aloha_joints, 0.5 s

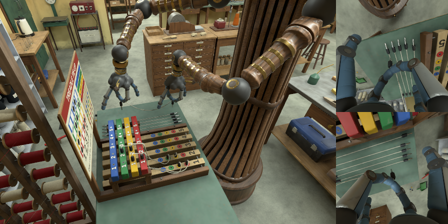R joints 63 80 -108 101 69 -73 131, 676 -401 190, 11 -6 -99, 5 -100 7, 0, tips 0 -7 165, 115 0 177, 0 7 165, -115 0 177. L joints -6 56 -94 99 49 -90 19, 398 -267 130, 11 -6 -99, -5 100 -6, 0, tips 0 7 165, 116 0 177, 0 -8 164, -115 0 177. Torso joints 502. Base. Camera 1078 470 853, -51 -58 -63, -75 66 -1
[-0.106, 0.979, -1.648, 1.726, 0.847, -1.567, 0.334, 0.00, 0.000, 0.007, 0.165, 0.116, 0.000, 0.177, 0.000, -0.008, 0.164, -0.115, 0.000, 0.177, 1.092, 1.401, -1.878, 1.762, 1.204, -1.269, 2.278, 0.00, 0.000, -0.007, 0.165, 0.115, 0.000, 0.177, 0.000, 0.007, 0.165, -0.115, 0.000, 0.177, 0.502, 0.000, 0.000, 0.000]

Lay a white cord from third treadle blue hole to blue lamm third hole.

[0.148, 0.959, -1.684, 1.933, 0.785, -1.615, 0.509, 0.00, 0.000, -0.008, 0.152, 0.116, 0.000, 0.176, 0.000, 0.014, 0.146, -0.116, 0.000, 0.177, 0.929, 1.499, -1.828, 1.790, 1.240, -1.329, 2.194, 0.00, 0.000, 0.008, 0.152, 0.115, 0.000, 0.177, 0.000, -0.015, 0.145, -0.115, 0.000, 0.177, 0.501, 0.000, 0.000, 0.000]
